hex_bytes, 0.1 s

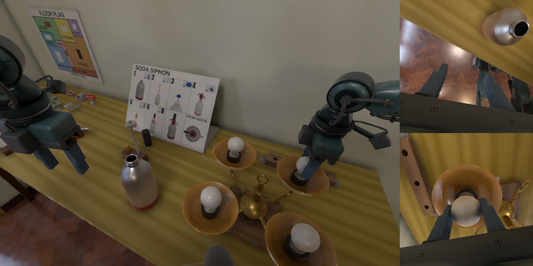R 273 357 302, 0 100 1, -37 1 -93, 45. L -274 282 242, 0 100 0, 98 0 -18, 62. Base. Camera 529, 0 63 77, 100 0 0

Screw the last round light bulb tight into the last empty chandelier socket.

8018088037F78047FB73E8008008008008008006FC800800800
